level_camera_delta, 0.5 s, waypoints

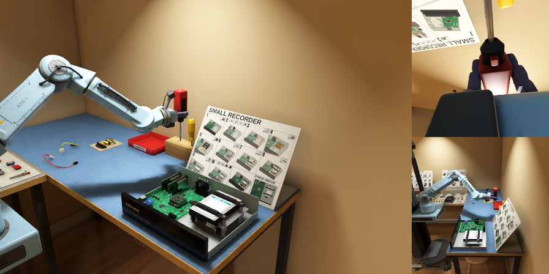R -80 402 1271, 74 7 67, -67 1 74, 41. Base. Camera 656, 1 37 93, 100 -2 0

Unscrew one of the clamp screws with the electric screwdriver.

R530509304501523500490
